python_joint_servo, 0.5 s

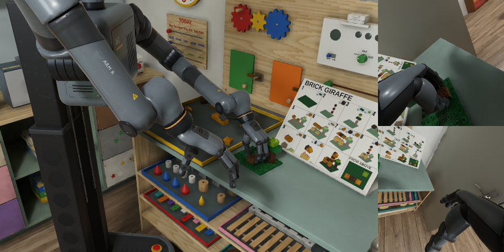R joints 1 147 -42 144 -17 -12 145, 395 -315 986, 0 0 -100, 100 0 0, 96, tips 17 -13 122, 29 106 123, 6 107 125, -18 107 121. L joints 22 48 -53 98 45 -37 6, 541 149 742, 1 -3 -100, -73 68 -2, 25, tips 17 -24 123, 25 -65 125, 6 -65 124, -14 -43 56. Torso joints 680. Base. Camera 438 -987 1464, -11 88 -47, 99 12 -1
right.servo_j([0.021, 2.558, -0.734, 2.508, -0.296, -0.203, 2.535])
right.gripper.move(0.096)
right.move_thumb(0.017, -0.013, 0.122)
right.move_index(0.029, 0.106, 0.123)
right.move_middle(0.006, 0.107, 0.125)
right.move_ring(-0.018, 0.107, 0.121)
left.servo_j([0.379, 0.846, -0.917, 1.716, 0.786, -0.639, 0.097])
left.gripper.move(0.025)
left.move_thumb(0.017, -0.024, 0.123)
left.move_index(0.025, -0.065, 0.125)
left.move_middle(0.006, -0.065, 0.124)
left.move_ring(-0.014, -0.043, 0.056)
torso.move(0.680)
base.move(0.000, 0.000, 0.000)

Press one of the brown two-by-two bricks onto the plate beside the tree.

right.servo_j([0.022, 2.558, -0.736, 2.508, -0.296, -0.203, 2.536])
left.servo_j([0.382, 0.845, -0.921, 1.696, 0.801, -0.624, 0.080])
left.gripper.move(0.010)
left.move_thumb(0.023, -0.065, 0.105)
left.move_index(0.023, -0.042, 0.116)
left.move_middle(0.006, -0.046, 0.115)
left.move_ring(-0.013, -0.043, 0.056)
